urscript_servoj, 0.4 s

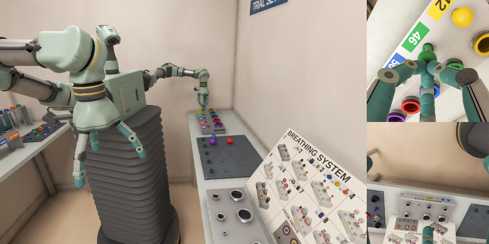R joints 4 121 3 110 -91 104 76, 330 -462 337, 0 0 -100, 0 100 0, 142, tips 0 -82 147, 71 41 147, -71 41 147. L joints 68 95 -76 90 -118 98 55, 315 639 115, 0 0 -100, 0 100 0, 0, tips 0 8 147, 8 -5 147, -6 -4 148. Torso joints 365. Base. Camera 635 -763 583, -31 87 -39, 95 31 -5
servoj([0.0761, 2.1153, 0.0555, 1.9215, -1.5857, 1.8235, 1.3249]) # right
rq_move(0) # right
set_thumb([0.000, -0.082, 0.147]) # right
set_index([0.071, 0.041, 0.147]) # right
set_middle([-0.071, 0.041, 0.147]) # right
servoj([1.1807, 1.6557, -1.3226, 1.5636, -2.0652, 1.7149, 0.9583]) # left
rq_move(254) # left
set_thumb([0.000, 0.008, 0.147]) # left
set_index([0.008, -0.005, 0.147]) # left
set_middle([-0.006, -0.004, 0.148]) # left
set_torso([0.365])
set_base([0.000, 0.000, 0.0000])

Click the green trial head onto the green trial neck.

servoj([0.0737, 2.1164, 0.0579, 1.9217, -1.5849, 1.8230, 1.3264]) # right
servoj([1.1564, 1.6461, -1.3592, 1.5516, -2.0295, 1.6354, 0.9880]) # left
set_thumb([0.000, 0.001, 0.145]) # left
set_index([0.002, -0.001, 0.144]) # left
set_middle([0.001, 0.001, 0.144]) # left
set_base([0.000, 0.000, 0.0002])
